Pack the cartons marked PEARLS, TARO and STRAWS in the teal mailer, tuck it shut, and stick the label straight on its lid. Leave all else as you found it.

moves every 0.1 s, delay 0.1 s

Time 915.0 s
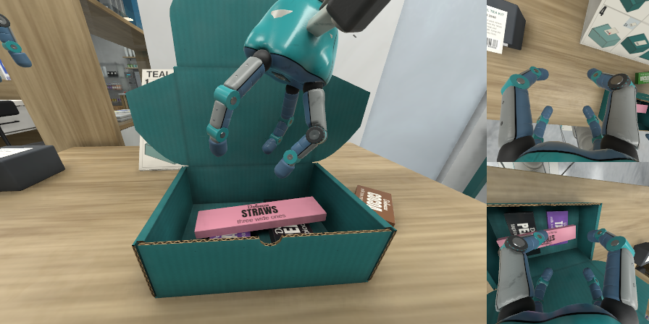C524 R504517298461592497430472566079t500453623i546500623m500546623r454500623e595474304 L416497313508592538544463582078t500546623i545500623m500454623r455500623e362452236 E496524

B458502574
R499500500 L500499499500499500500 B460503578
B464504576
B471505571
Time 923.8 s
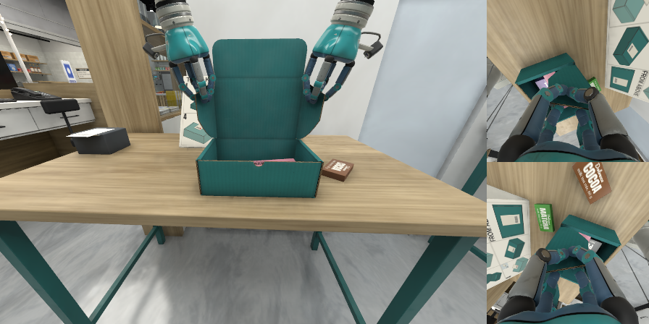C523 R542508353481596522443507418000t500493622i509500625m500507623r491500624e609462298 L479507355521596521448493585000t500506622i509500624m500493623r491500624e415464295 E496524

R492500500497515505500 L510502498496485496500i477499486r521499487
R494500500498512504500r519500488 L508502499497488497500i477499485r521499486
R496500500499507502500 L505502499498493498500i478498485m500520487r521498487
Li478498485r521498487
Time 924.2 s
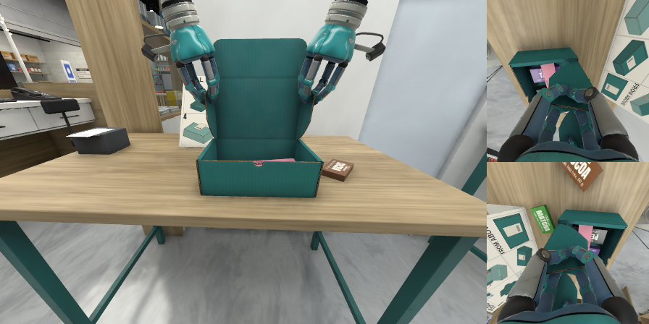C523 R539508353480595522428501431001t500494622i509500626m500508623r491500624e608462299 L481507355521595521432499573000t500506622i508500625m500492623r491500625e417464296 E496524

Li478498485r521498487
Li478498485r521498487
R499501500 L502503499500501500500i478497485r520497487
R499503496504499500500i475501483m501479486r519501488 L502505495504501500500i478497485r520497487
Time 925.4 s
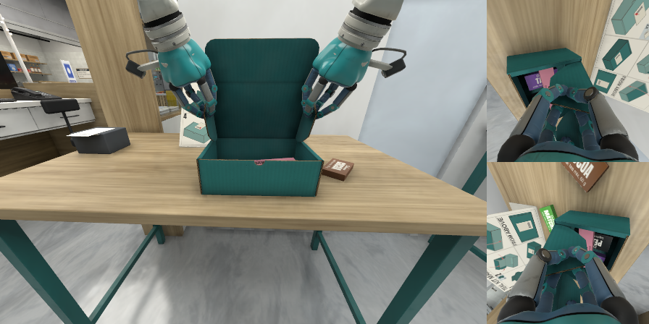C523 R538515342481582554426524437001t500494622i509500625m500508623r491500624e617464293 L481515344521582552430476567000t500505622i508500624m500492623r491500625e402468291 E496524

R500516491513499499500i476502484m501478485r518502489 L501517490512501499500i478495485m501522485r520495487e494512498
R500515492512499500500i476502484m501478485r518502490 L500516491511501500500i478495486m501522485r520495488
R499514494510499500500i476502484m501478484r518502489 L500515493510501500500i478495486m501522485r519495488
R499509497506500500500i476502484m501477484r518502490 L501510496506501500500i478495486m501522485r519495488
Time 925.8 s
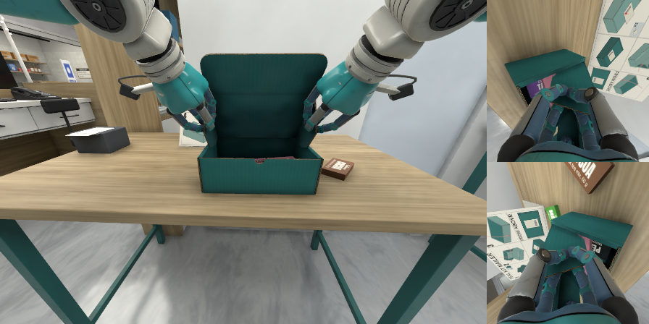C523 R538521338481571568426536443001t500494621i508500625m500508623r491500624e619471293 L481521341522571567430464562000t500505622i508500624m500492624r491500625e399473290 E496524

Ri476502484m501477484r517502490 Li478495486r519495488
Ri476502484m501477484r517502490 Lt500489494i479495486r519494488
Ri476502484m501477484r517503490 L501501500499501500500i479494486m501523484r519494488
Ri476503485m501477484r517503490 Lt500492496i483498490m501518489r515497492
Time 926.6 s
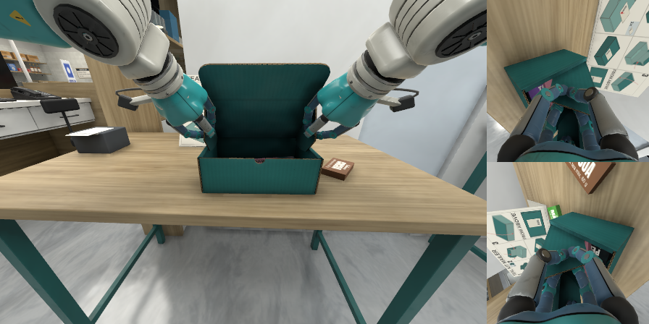C523 R538522338482568571426538444001t500494621i508500625m500508623r491500624e619472293 L482522340523568569430462561003t500507622i509500625m500490624r489500625e399474290 E496524

Ri476503484m501476483r517503490 L500499498499503498500t500504499i504500499m500496499r497500499
Ri476503485m501476483r516503491 L500498497498505495500t500514501i514500499m500488499r488500498
Ri476503484m501476482r516503490 L498496493495507493500t500525501i524500498m500482500r482500499
Ri476503484m501476482r516503490 L495492489492508492500t500529501i528500498m500476500r477500499
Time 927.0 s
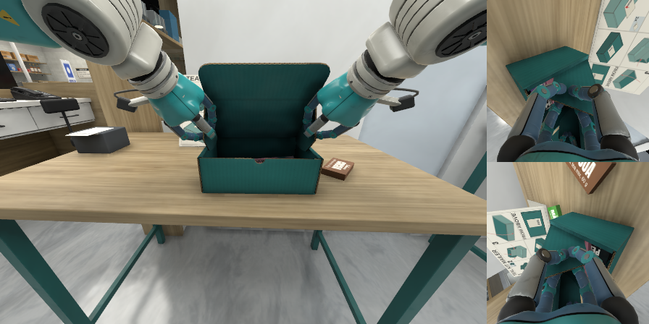C523 R538522338482568571426538444000t500494621i508500625m500508623r491500624e618472293 L482522338531569566432468566020t500516622i517500624m500483623r482500623e394475288 E496524

Ri476503484m501476482r516504491 L493487482490507492500t500527500i526500499m500474500r474500500
Ri476503484m501476482r516504491 L493483474488505494500t500518500i520500500m500477500r478500500e480480486
Ri476503484m501476482r516504491 L501476467491501502500e497472497
Ri476504484m501476482r516504491 L510470462494497511500r492500499e520467509
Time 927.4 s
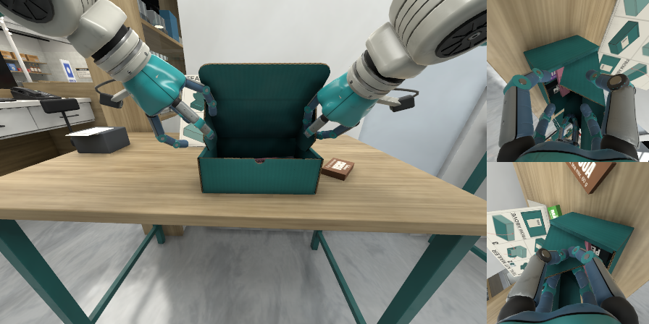C523 R538523338482568571426538444001t500494621i508500625m500508623r491500624e619472293 L479517329543574552435485575079t500547623i546500623m500455624r455500624e388467283 E496524

Ri476504484m501475481r516504491 L519464464494493515500e536459516
Ri476504484m501475481r516504491 L525459471493492515500r499500500
Ri476504484m501475481r515504491 L531457484492492515500
Rt500510494i476504484m501475481r515504491 L536456499491492515500
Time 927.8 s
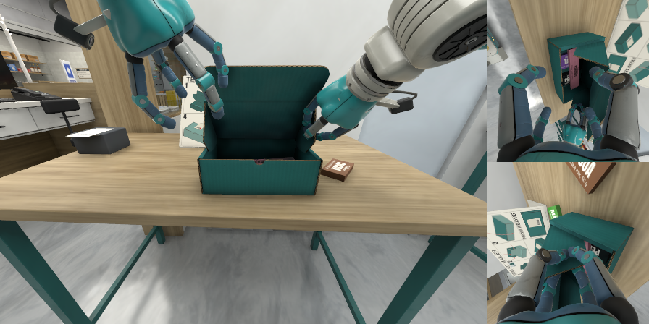C523 R538523338482568571426538444000t500494621i508500625m500508623r491500624e618472293 L488501315521586547433478571086t500549623i550500623m500450623r450500623e408449290 E496524

R500500500i476504484m501475481r515504491 L537467515492494513500
Ri476504484m501475481r516504491 L533481527493496511500
Ri476504484m501475481r516504491 L522500528496497506500
Ri476504484m501475481r516504491 L511515523
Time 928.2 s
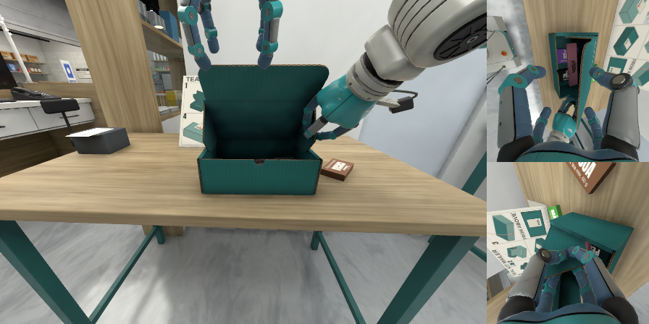C523 R538523338482568571426538444000t500494621i508500625m500508623r491500624e618472293 L501490321503592538431474568086t500549623i550500623m500450623r450500623e428443292 E496524

Ri476504484m501475481r516504491 L503519513
Rt500509495i476504484m501475481r516504492 L501517504
Ri476504484m501475481r516504491 L501511498
Ri476505484m501475481r516504491 L499506497
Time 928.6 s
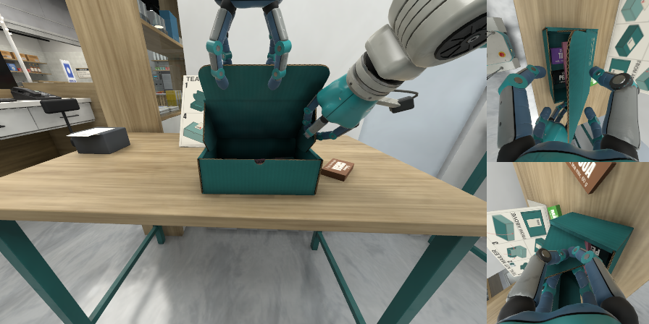C523 R538523338482568571426538444000t500494621i508500625m500508623r491500624e618472293 L504498327501593537431474567086t500549623i550500623m500450623r450500623e433448294 E496524

Ri476505484m501475481r516504491
Ri476505484m501475481r516504491
Ri476505484m501475481r516504491
Ri476505484m501475481r516504491
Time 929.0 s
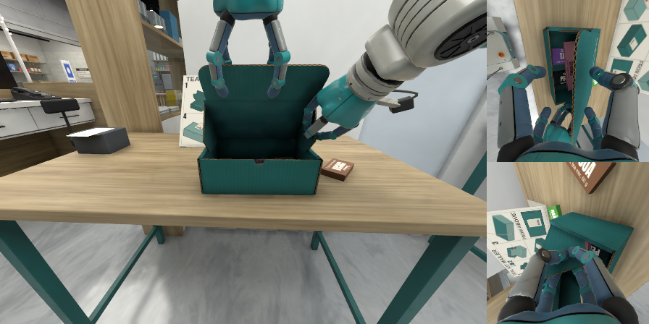C523 R538523338482568571426538444000t500494621i508500625m500508623r491500624e618472293 L504499327501593537431474567086t500549623i550500623m500450623r450500623e432448294 E496524

Ri476505484m501475481r516504491
Ri476505484m501475481r516504491
Ri476505484m501475481r516504491
Ri476505484m501475481r515504491
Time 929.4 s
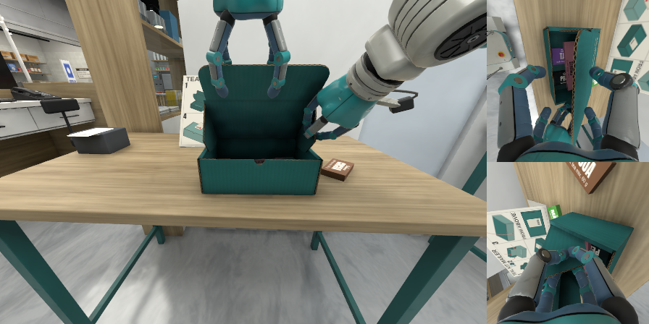C523 R538523338482568571426538444000t500494621i508500625m500508623r491500624e618472293 L504499327501593537431474567086t500549623i550500623m500450623r450500623e432448294 E496524

Ri476505484m501475481r515504491
Ri476505484r515504491
Ri476506484r515504492
Ri476506484r515504492
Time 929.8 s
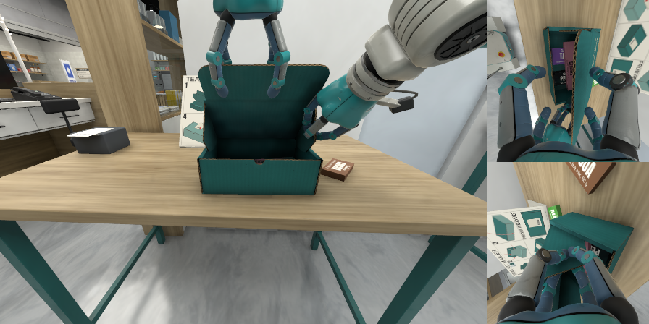C523 R538523338482568571426538444000t500494621i508500625m500508623r491500624e618472293 L504499327501593537431474567086t500549623i550500623m500450623r450500623e432448294 E496524

Rt500505497i487503493m500486491r508502496 L500500499t500509500i508500500m500492500r492500500
Rt500499500i499500500m500499500r501500500 L501501497t500517500i516500500m500484500r483500500
Rt500498500i502500500m500501500r499500500 L501501496t500519501i521500500m500479500r478500500
R500500500500498500500t500497500i503500500m500503500r497500500 L500501496
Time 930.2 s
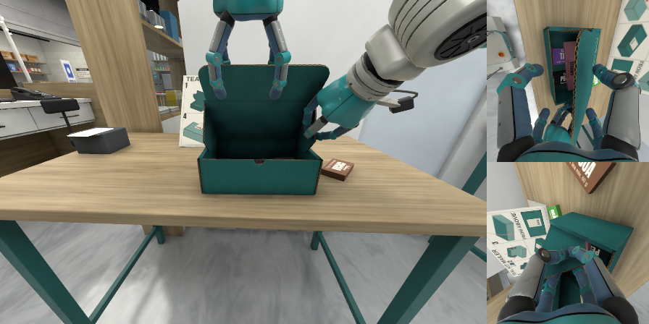C523 R538523338482568571426538444001t500493622i509500626m500508623r490500624e618472293 L504499326501593537431474567101t500558623i557500623m500443624r443500624e432448294 E496524

R501500499499497502500t500497500i503500499m500504499r496500499 L500500497t500507500m500492499
R502500498499495504500t500491500i511500498m500508499r492500499 L500500497t500504499
R503497496497493506500t500481501i519500497m500516499r485500499 L500500496t500502499
R505493492494492508500t500486501i519500496m500513500r488500499 L500500496
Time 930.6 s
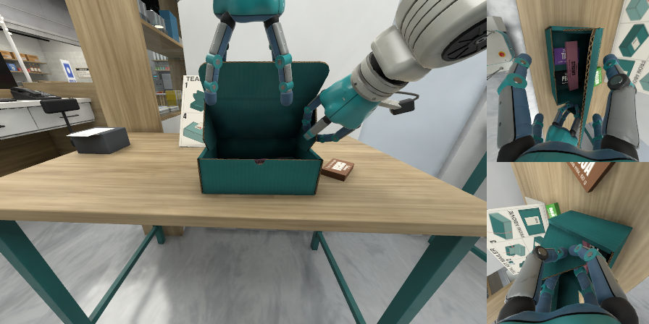C523 R538523337477568569427535441011t500488622i513500625m500513623r486500623e621472291 L504500325501593537431474567126t500572623i572500623m500428623r427500623e432448294 E496524

R508489485492492509500t500493501i509500499m500508500r493500500e523483477 L500500496r501500500e500500500
R511485478489492509500i501500501m500503501 L500500496e500497499
R518484477487494505500i497500501 L500499496e500497499
R528487482486496500500i497500501 L500499497
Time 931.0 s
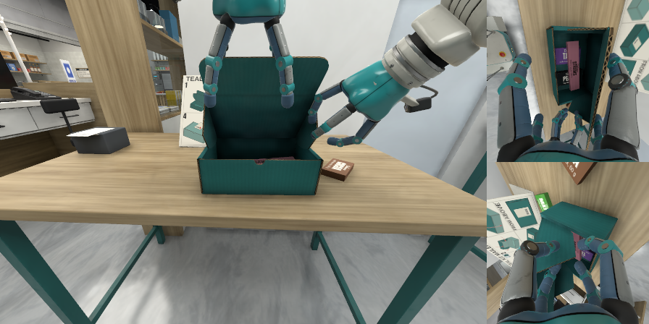C524 R541520331460572557431518429036t500475623i528500622m500525623r474500623e630466281 L504501324501593538431474567126t500573623i573500623m500427623r427500623e432448294 E496524

R532488489486498497500 L500502495
R529485494485501496500 L499506491
R517481502488502495500 L499512485t500499501
R501477515494501496500 L499519480
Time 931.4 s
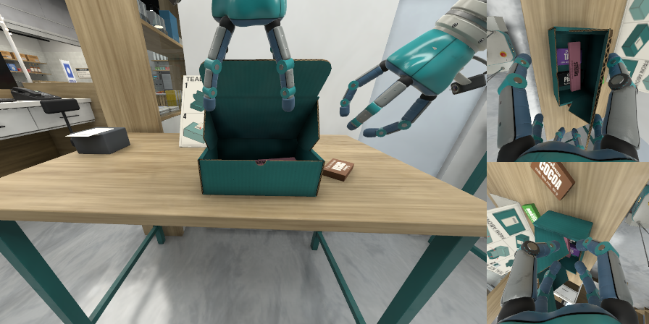C523 R555513326462584538433503426036t500475623i525500623m500525623r475500623e636456270 L504503321501593538431474567126t500573623i573500623m500427623r427500623e431448294 E496524

R486480529497501496500 L499526478r502500501
R475488539499502497500 L499531477
R469496543500501497500e463501541 L499534479
R468501543500501498500 L500535482
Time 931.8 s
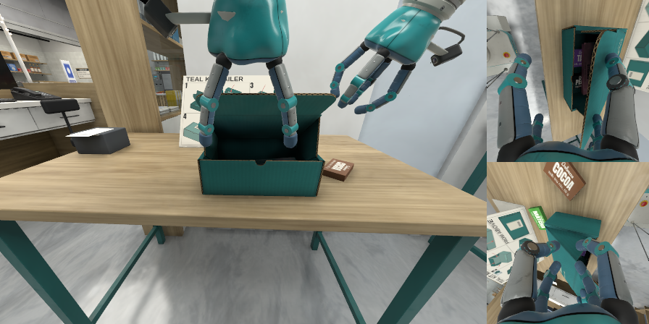C523 R548507340467588535432504427036t500475623i525500623m500525623r475500623e624456285 L504515312501593538431473567126t500573623i573500623m500427623r427500623e432454296 E496524

R468504543500501498500 L499533486
R468507542500501498500 L499529490
R468509542500501498500 L500524493r502500501
R468511541500501498500 L500519495t500498500
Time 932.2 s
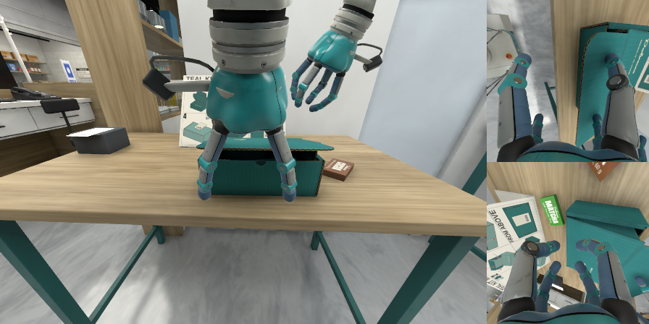C523 R534510359471589534431505428036t500475623i525500623m500525623r475500623e605460299 L503529307501593538431474567126t500573623i573500623m500427623r427500623e434462297 E496524

R468515540500501498500 L500513497r503500501
R468518539500501498500 L500508498
R472523534500501498500 L500506498
R479528527500502498500 L500508498499500500500t500499501
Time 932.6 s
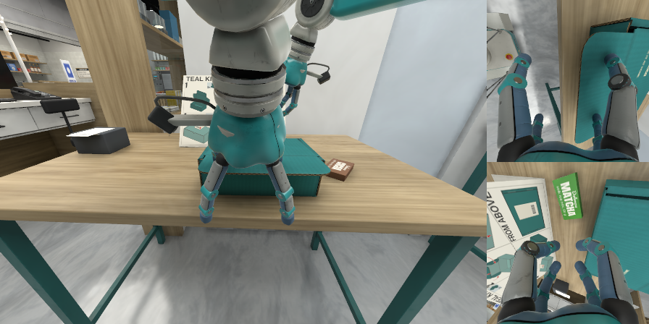C523 R521517375473590533431506428036t500475623i525500623m500525623r475500623e587465306 L503534306501593538431474567126t500572623i573500623m500427623r427500623e435464297 E496524

R487531517501501498500 L500511499497500501500
R495533507 L500512500496500501500
R500531501 L500512502495500500500
R501526498500501500500 L500512505493500500500
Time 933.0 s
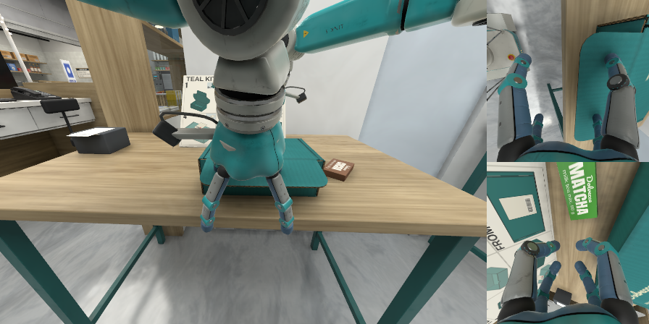C523 R515532383476591533430508429036t500475623i525500623m500525623r475500623e572476308 L504539306501594534431476568126t500573623i573500623m500427623r427500623e435468298 E496524

R500518497 L500511506492500500500
R500510496 L500510507492500501500
R500505496 L499508507494500501500
L499506506
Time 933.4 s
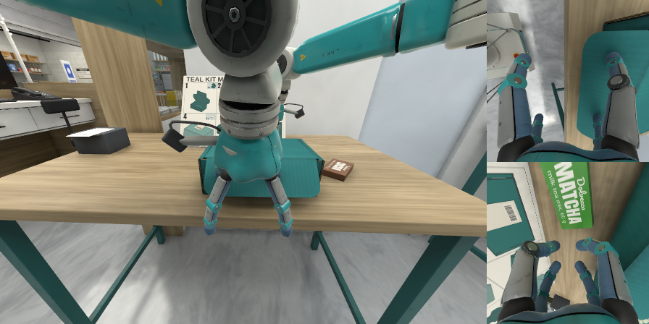C523 R515539382476591534430508429036t500475623i525500623m500525623r475500623e573478309 L504542308501596528431480569126t500574623i573500623m500427623r426500623e434470298 E496524

L499499503t500496501r504500501
R500499499 L499491501501500500500r504500501
Ri501500500 L499484505503500500500t500496501
L500479511504500500500r501500501e500486499
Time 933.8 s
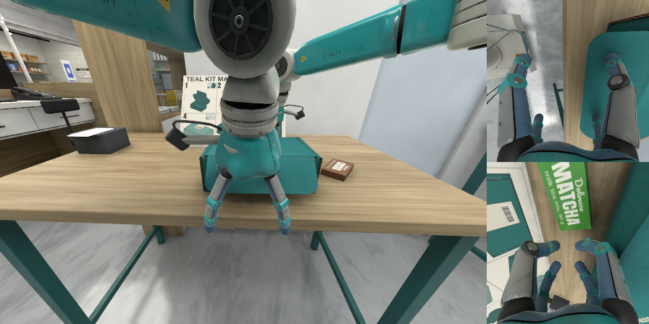C523 R515540381476591533430508429036t500475623i524500623m500525623r475500623e573478308 L504540308501596528431480570126t500571623i573500623m500427623r430500624e434469298 E496524

L500476518504500500500t500501500e500482499
L501474523504500500500t500502500r499500500e500483498
L501473521r498500499e498486498
Ri502500500 L501473514498500500500e498491499
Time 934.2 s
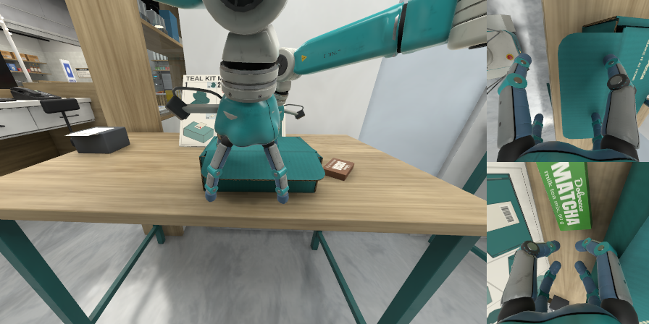C523 R515539381476591533430508429036t500475623i524500623m500525623r475500623e573478308 L504531316501594533431476569126t500571624i573500623m500427623r430500624e434463297 E496524

L500479508497500500500r498500499e499493499
L500490503
Ri500500499
Ri499500500
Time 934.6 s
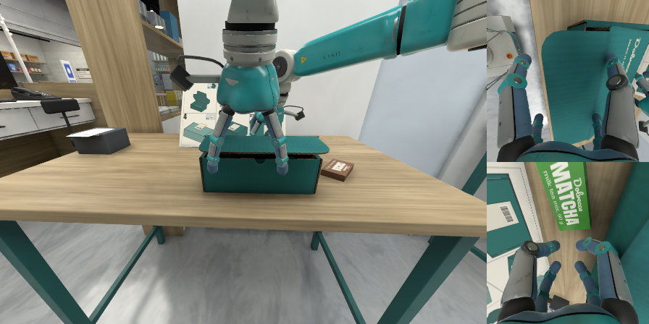C523 R515540381476591533430508429036t500475623i525500623m500525623r475500623e573478308 L504524320501595531431478569126t500572624i573500623m500427623r428500623e433460297 E496524

hold
L500499498
L500499500499500500500
R501499500 L500498504497500500500
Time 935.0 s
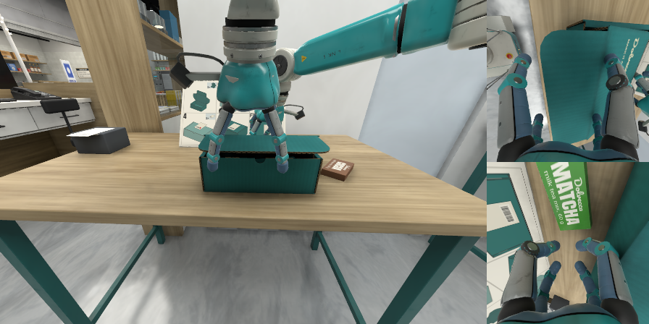C523 R515540381476591534430508429036t500475623i525500623m500525623r475500623e573478308 L504524320501595531431478569126t500572624i573500623m500427623r428500623e433460297 E496524

L500498508495500500500
R501498500 L500498508498501500500
R501498500500501500500 L500497505503501500500
L500495504508500500500
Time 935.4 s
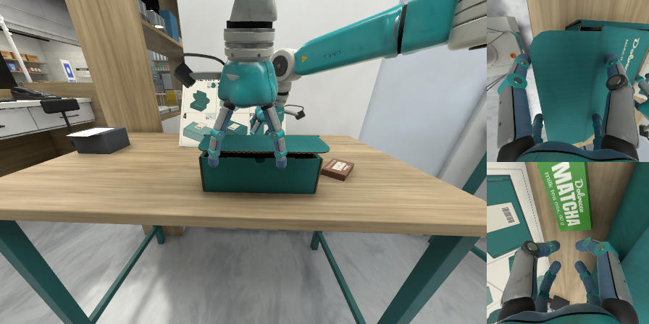C524 R515540382476591534430508429036t500475623i524500623m500525623r475500623e573478308 L504524323501596527432481570126t500572624i573500623m500427623r428500623e433460297 E496524

L500494504511500499500
L500494505512500499500
L501494506512500500500
Ri501500500 L501494509512500500500
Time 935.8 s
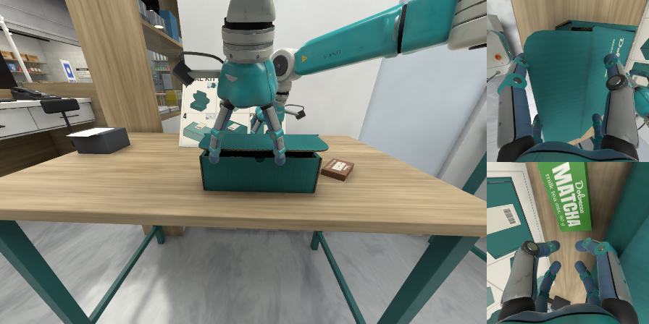C523 R516540382477591534429508430036t500475623i524500623m500525623r475500623e573478308 L504522325502592540432472567126t500572624i573500623m500426622r428500623e433459297 E496524

L501496510512500499500i499500501m500502501
R499499498i502500500 L500499510512499499500
L500502509510499499500i497500502m500504502
L501503510i496500502
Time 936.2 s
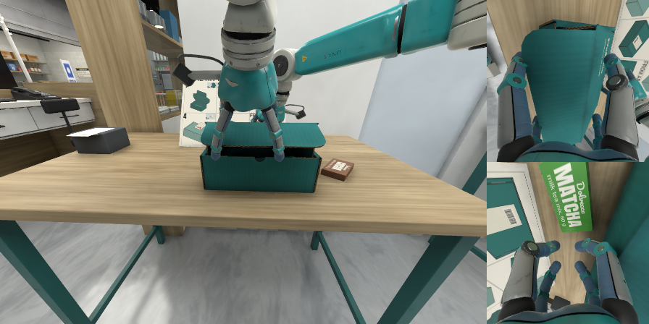C523 R516539382477591534429508430036t500475623i523500623m500525623r475500623e573478308 L504521329502584555432461562126t500572624i575500622m500424622r428500623e433457296 E496524

Ri503500501 L500503512499499500500i496500502m500505502
L500502512493499501500i496500501m500505502
Ri503500501 L500501511490499501500i496500501m500505502
Ri503500500 L500501512489499500500i496500502m500506503
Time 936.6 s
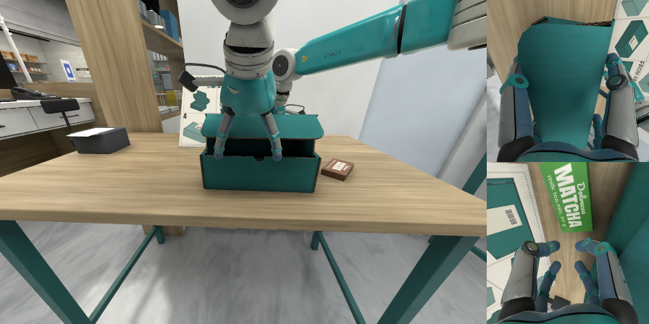C523 R516539382476591534429508430035t500475623i524500623m500524623r475500623e573478308 L504522334502585553432463563126t500575623i573500623m500425622r426500622e434459297 E496524

Rm500501500 L500502514488499500500
Ri504500500 L500504514486499500500t500494502m500508504r505500503
L500506514485498500500t500491503m500509504r508500504
Ri506500501m500502500 L499509515484498501500t500487505i493500503m500510504r512500506
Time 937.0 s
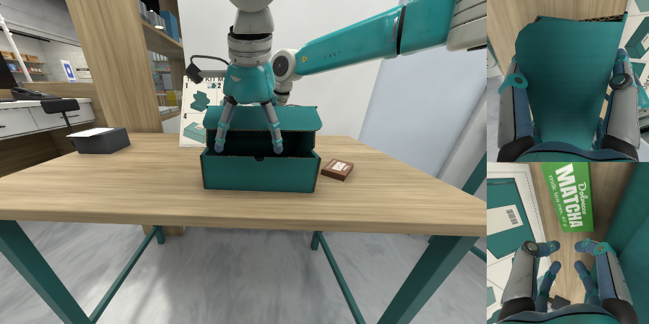C523 R516539383476591534430508429035t500475623i523500623m500524623r475500623e573479308 L505521338502592540432472568126t500582618i576500622m500424622r418500618e436460297 E496524

L499510514483498501500t500483507i492500503m500511504r516500507
Ri507500501 L499512514483498500500t500480509i491500503r520500509
L499512513483498500500t500478509i492500503m500510504r523500510
Rm500503500 L499508510484498500500t500478508m500509504r522500509
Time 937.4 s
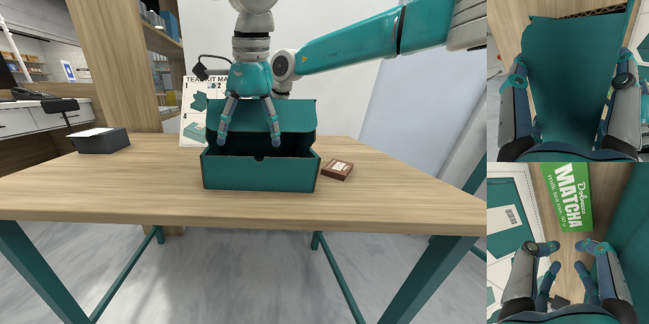C523 R516539382476591534430508429035t500475623i525500623m500524623r475500623e573478308 L505522343500597525432482571126t500579620i572500623m500427623r420500620e441464297 E496524

Rm500502500 L499506506487499500500t500480507r520500507
L500505502491499499500t500484506i498500501r517500506
Ri502500500 Lt500491503i502500499r510500503
Lt500494502i503500499m500505502r507500502
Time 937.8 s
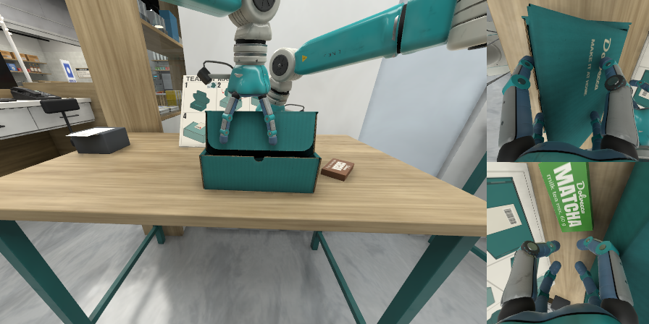C523 R516539382477591534429508430036t500475623i527500624m500525623r475500623e573478308 L505523345500599513432491572122t500565626i568500625m500430625r435500626e446466297 E496524

Ri501500500 Lt500496501i504500499r504500501
L500502499498500499500t500498499i499500499m500501500r502500499
Ri501500500 L501501499498501499500t500494497i490500499m500499499r506500497
Ri500500499m500500501 L502499499498502499500t500495497m500498499r505500497
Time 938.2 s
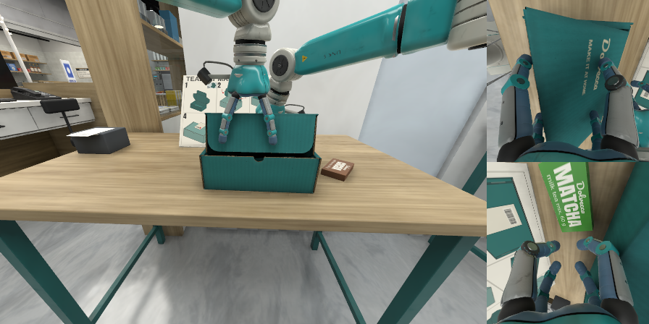C523 R516539382477591534429508430037t500475623i527500623m500525623r475500623e573478308 L504524345500599512432491573123t500564625i568500624m500428624r435500625e446466297 E496524

Ri499500500 L503499499500502499500t500499498i503500499r502500498
L502500498t500498500r503500500
L500502496502500500500
L500504495
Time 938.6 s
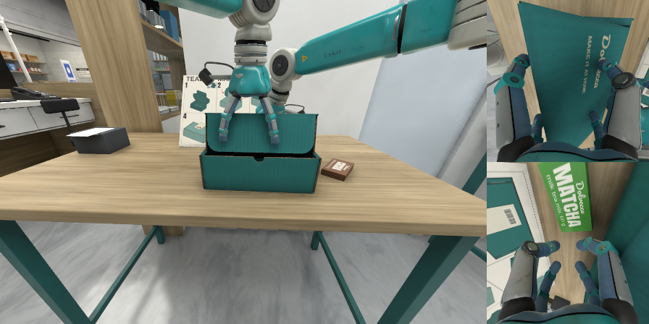C523 R516539382477591534429508430037t500475623i526500623m500525624r475500623e573478308 L505524345501599512433491574123t500563623i572500622m500427623r438500623e446466297 E496524

Ri499500500m500499499 L500504494499500500500
L500503494497500500500
L500501495497500500500
Lt500500501i497500501r502500500
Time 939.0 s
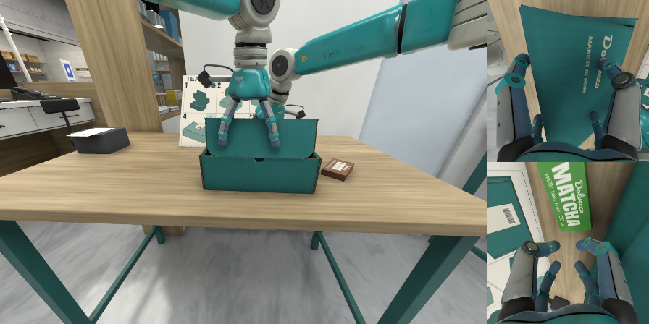C523 R516540382477591534429508430035t500475623i525500623m500524623r475500623e573478308 L505525344501599512433491574124t500563623i573500622m500426623r436500623e445467297 E496524

Lt500495502i487500504m500512504r512500502
hold
hold
L499499491498500500500
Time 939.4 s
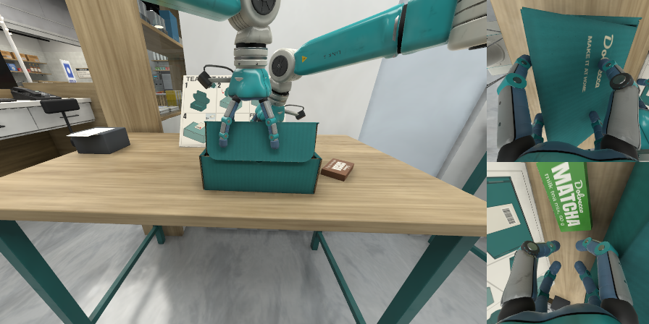C523 R516540382477591534429508430035t500475623i525500623m500524623r475500623e573478308 L505525343501599511433492574121t500563624i570500623m500428624r437500623e445467297 E496524

L499499485497500500500t500499501i493500502m500507502r506500502
L499501486495500501500t500506500i502500500m500499499r495500501
L499503491493501501500t500511499i508500499m500494498r488500500
L500506494491501501500t500510498i508500498m500494497r488500499
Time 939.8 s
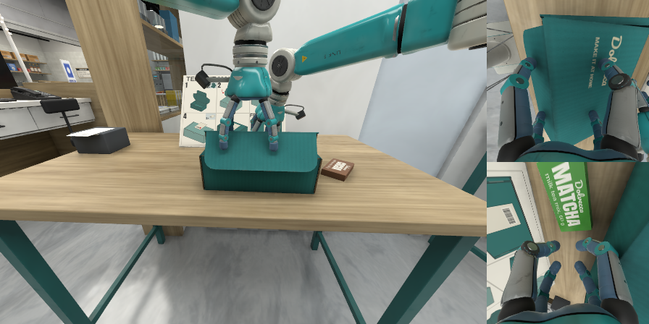C523 R516540382477591534429508430035t500475623i525500623m500524623r475500623e573478308 L505525338500600507433495574120t500566624i567500625m500432625r436500624e443467297 E496524

L500507495491500501500t500507498m500495498r491500498
L500507495492500500500i501500499m500498499r495500499
L500507494492500500500
L500506494493500501500
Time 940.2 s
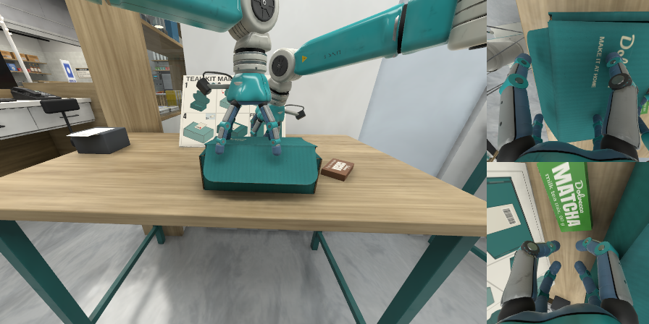C523 R516540382477591534429508430035t500475623i525500623m500524623r475500623e573478308 L505529336500600493433505574126t500575622i573500623m500427623r424500622e447470297 E496524

L500505494495500501500
L500504495t500498501r502500501
L500503497r504500501
L500503498t500496502r505500502
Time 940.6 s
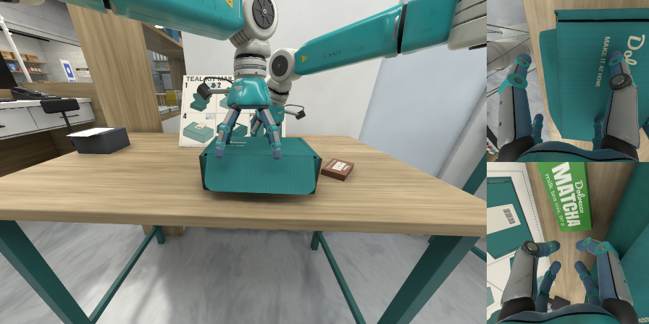C523 R516540382477591534429508430035t500475623i525500623m500524623r475500623e573478308 L505530335500599489433508574126t500577621i573500623m500427623r422500621e447472297 E496524

L500504498t500495502r507500502
Lt500494502
Lt500493503r508500503
Lr509500503
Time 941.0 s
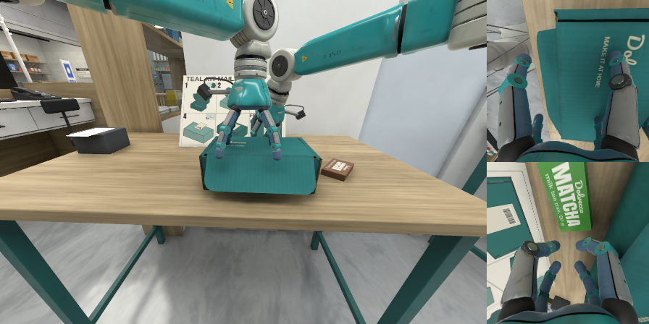C523 R516540382477591534429508430035t500475623i525500623m500524623r475500623e573478308 L505530335499600490433507574126t500576621i573500623m500427623r422500621e447472297 E496524

L500502497t500492503r510500504
L500498497t500492503r511500504
L500492497t500491503r511500504
L500483498t500493503r510500504
L499475499t500498501r503500502
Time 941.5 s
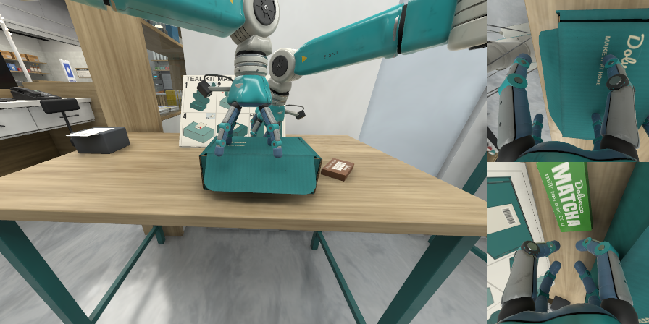C524 R516540382477591534429508430035t500475623i525500623m500524623r475500623e573478308 L505527334499599489433508574126t500568625i573500623m500427623r432500624e447470297 E496524

L500476499499500500500t500503499r497500499
L500482499t500505498r495500498
L500489499r495500498
hold
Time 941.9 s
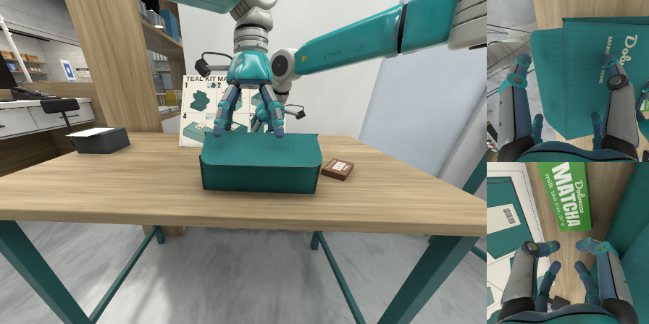C523 R516540382477591534429508430035t500475623i525500623m500524623r475500623e573478308 L504520334499599488433508574126t500572623i573500623m500427623r429500623e448466296 E496524

hold
hold
L500499494506500500500
L499499489512500499500
L497500486516500499500
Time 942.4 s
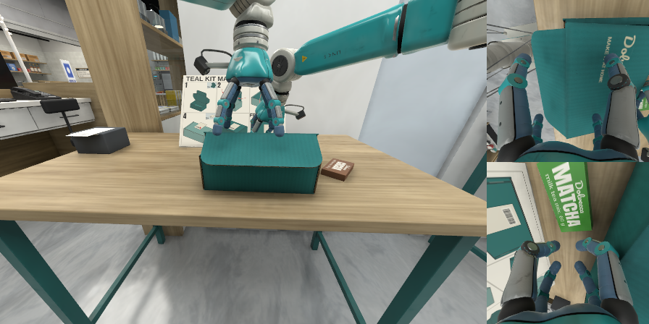C524 R516540382477591534429508430035t500475623i525500623m500524623r475500623e573478308 L505520334499600491433506574126t500573623i573500623m500427623r428500623e446465297 E496524

L498501484518500499500
L499502484519500498500
L498504485519501498500
L498506487519501499500
